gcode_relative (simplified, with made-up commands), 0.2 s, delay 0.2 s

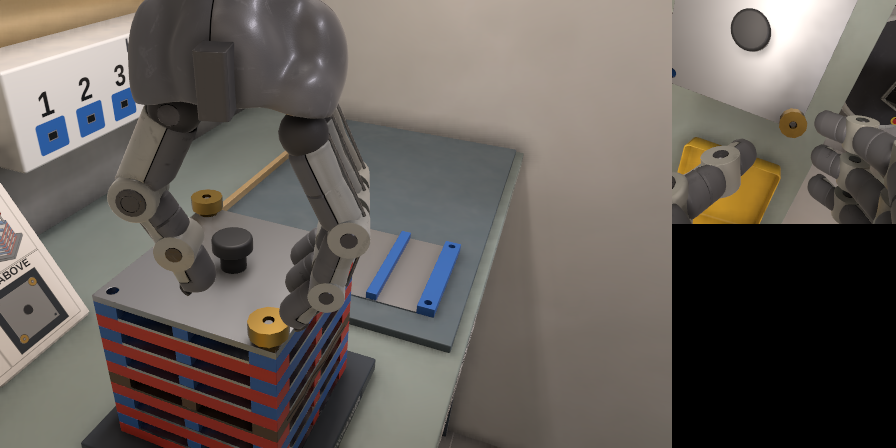R 484 304 247, -1 0 -100, -84 -54 1, 45, tips 0 -35 176, 30 33 178, 0 33 178, -30 33 178. Base. Camera 270 530 462, 47 -72 -51, -82 -57 4

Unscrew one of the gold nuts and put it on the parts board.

G91 G1 X-0.4 Y-4.7 Z-11.4 A-0.1 B0.1 C6.9 S45.3
